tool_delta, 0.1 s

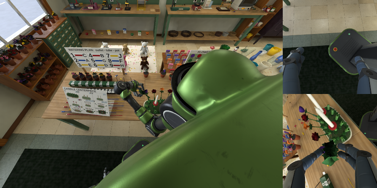R 3 689 453, 53 85 8, -45 36 -82, 38, tips 0 -28 145, 12 27 146, -12 28 146. L -258 1105 -150, 6 89 45, 98 3 -17, 126, tips 0 75 145, 12 -74 147, -12 -74 147. Base. Head -42 57. Camera 1811, 0 85 53, 100 0 0

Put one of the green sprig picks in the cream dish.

R453550509505510494485t500508497i500492498m500493498 L500500500 B500500500
